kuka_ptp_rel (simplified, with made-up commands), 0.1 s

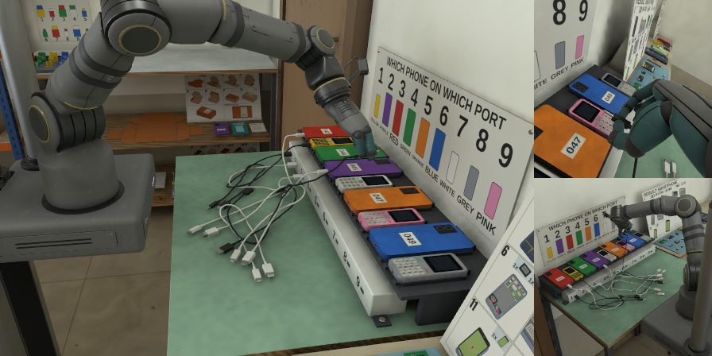R joints 46 43 64 91 96 -75 -45, 580 -109 176, 37 1 -93, 2 -100 0, 0, tips 15 29 90, 16 46 92, 6 38 53. Torso joints 564. Base. Camera 297 -776 502, 14 88 -46, 99 -15 1

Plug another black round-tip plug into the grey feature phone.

PTP_REL {A1 0.62, A2 -0.29, A3 -0.44, A4 0.96, A5 0.26, A6 -0.37, A7 1.77}
SET_thumb({thumb_x 0.8, thumb_y 1.0, thumb_z -0.1})
